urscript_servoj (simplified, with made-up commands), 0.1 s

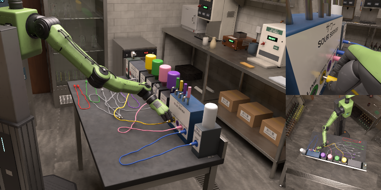R joints -2 52 56 -63 137, 308 -748 76, 31 -42 -85, -65 -75 13, 3, tips 13 33 124, 16 58 125, 6 45 62, -10 43 56. Torso joints 857. Base. Camera -976 -1148 845, 83 37 -42, 42 -91 4
servoj([-0.0375, 0.9097, 0.9774, -1.0966, 2.3972])
rq_move(247)
set_thumb([0.013, 0.033, 0.124])
set_index([0.016, 0.058, 0.125])
set_middle([0.006, 0.045, 0.062])
set_ring([-0.010, 0.043, 0.056])
set_torso([0.857])
set_base([0.000, 0.000, 0.0000])

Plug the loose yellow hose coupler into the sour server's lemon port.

servoj([-0.0209, 0.9097, 0.9667, -1.0843, 2.3870])
rq_move(255)
set_thumb([0.020, 0.060, 0.113])
set_index([0.021, 0.032, 0.113])
set_middle([0.007, 0.045, 0.063])
set_ring([-0.010, 0.042, 0.056])
set_base([0.000, 0.000, -0.0002])
